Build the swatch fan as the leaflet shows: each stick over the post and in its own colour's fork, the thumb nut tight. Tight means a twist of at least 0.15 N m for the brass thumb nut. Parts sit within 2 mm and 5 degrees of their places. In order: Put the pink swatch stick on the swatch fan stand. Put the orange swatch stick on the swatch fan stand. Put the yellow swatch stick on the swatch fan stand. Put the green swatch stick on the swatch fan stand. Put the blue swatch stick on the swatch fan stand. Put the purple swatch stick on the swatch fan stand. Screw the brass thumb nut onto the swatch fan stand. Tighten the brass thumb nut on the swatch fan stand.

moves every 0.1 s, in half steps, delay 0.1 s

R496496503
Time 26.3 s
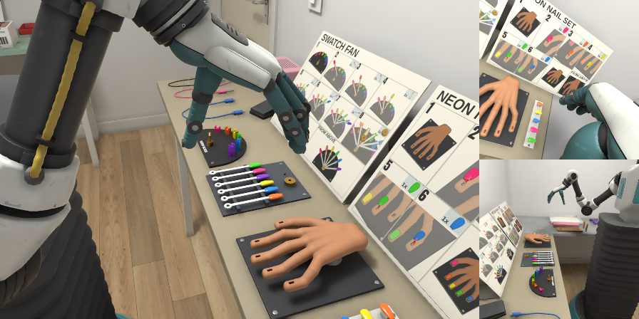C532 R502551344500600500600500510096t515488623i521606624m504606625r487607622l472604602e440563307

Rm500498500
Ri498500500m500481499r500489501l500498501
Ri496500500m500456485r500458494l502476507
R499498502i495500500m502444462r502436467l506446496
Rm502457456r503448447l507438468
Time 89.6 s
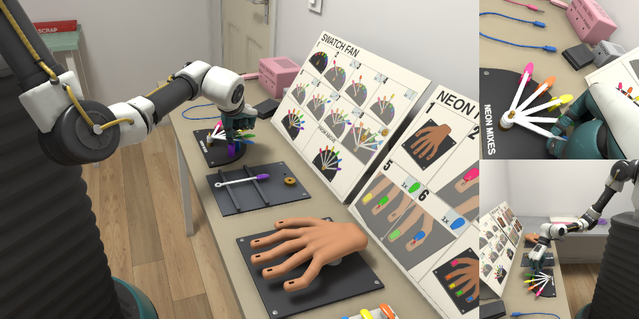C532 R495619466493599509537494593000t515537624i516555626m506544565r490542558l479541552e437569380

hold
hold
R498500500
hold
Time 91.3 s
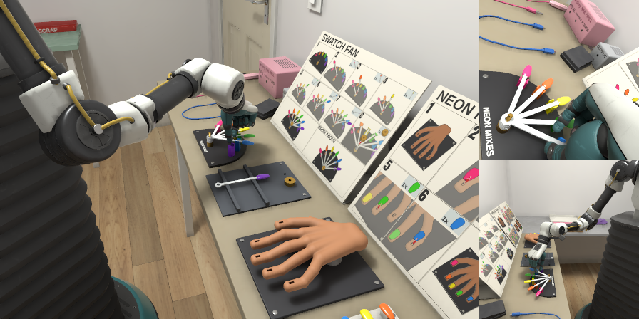C532 R495616466493599509537494593005t515532625i515561625m507543570r490541562l479539556e438569379

R505466470500486498500m500500502r500500502l500500502
R509476453501476496500m500500502r500500502
R512486437501470496500
R512492429499466496500l501500501
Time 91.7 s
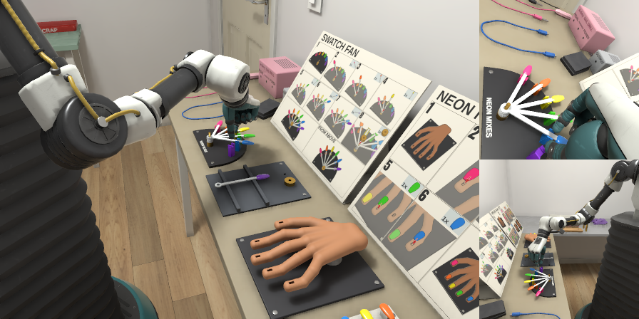C532 R496611459494599509526493596003t515533625i516560625m507543573r490541565l478539559e443564371

R513494427499464496500
R514496429501464494500
R515498426501464494500
R513500427499464494500
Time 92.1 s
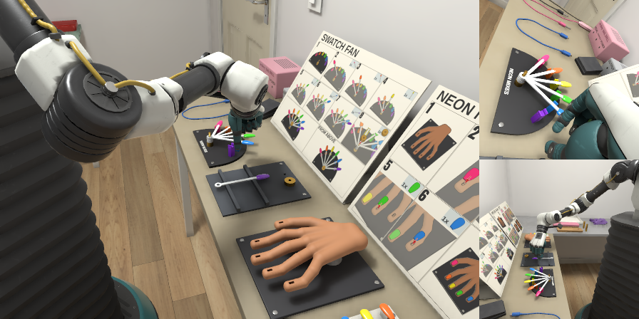C532 R499611445496600507502493600004t515533625i516560625m507543574r490541566l479539560e454549356

R513502427499464496500
R513510433499468496500
R511520444499472496500
R506528464500480498500
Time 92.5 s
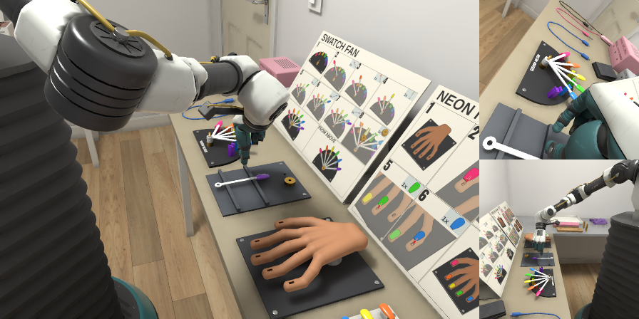C532 R502612430498600506479494598004t515533625i516560625m507543574r490541566l479539560e463534350

R502528483
R499520496500496500500
hold
hold
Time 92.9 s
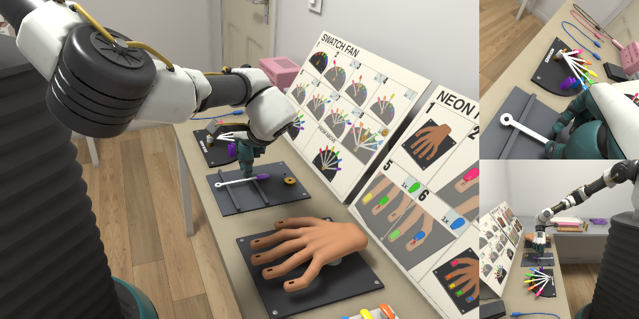C532 R503618427498600506472493596004t515533625i516560625m507543574r490541566l479539560e462537351

hold
R496508501500502500500
R497520503500504500500
R497526503
R497522505
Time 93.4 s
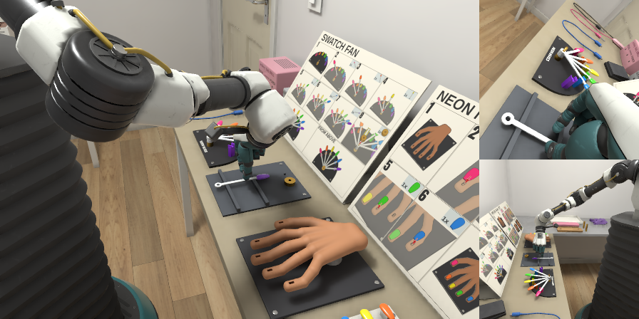C532 R503620427498600506473493596004t515533625i516560625m507543574r490541566l479539560e460539352

R499516502
R499510502
R498504500
hold
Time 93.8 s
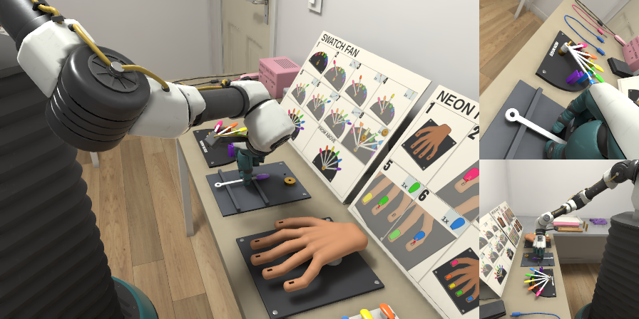C532 R503624427498600506474493596004t515533625i516560625m507543574r490541566l479539560e458543354

hold
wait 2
R499496502t500506500i501495500
hold
Rt500506500
